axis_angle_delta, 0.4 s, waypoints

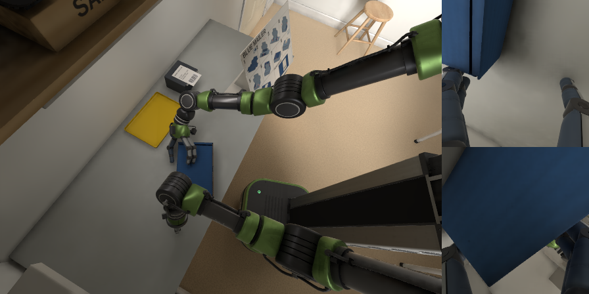R 625 -68 850, -22 88 -42, -79 9 61, 87, tips 0 -51 145, 12 55 146, -12 50 147. L 605 121 844, 23 -13 -96, -39 89 -21, 126, tips 0 75 145, 12 -75 146, -12 -74 147. Base. Camera 492 170 1617, -2 -39 -92, -98 -17 9

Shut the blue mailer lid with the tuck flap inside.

right position: 0.2 0.0 0.1; rotation: -0.22 -0.69 -0.69 0.3; gripper: 7.2; thumb: 0.0 0.2 0.0; index: 0.0 -0.9 0.1; middle: 0.0 -0.2 0.0
left position: -0.2 0.0 0.0; rotation: 0.50 0.62 -0.60 0.3; thumb: 0.0 0.0 0.0; index: 0.0 0.3 0.1; middle: 0.0 0.0 0.0
base: 0.0 0.0 0.0
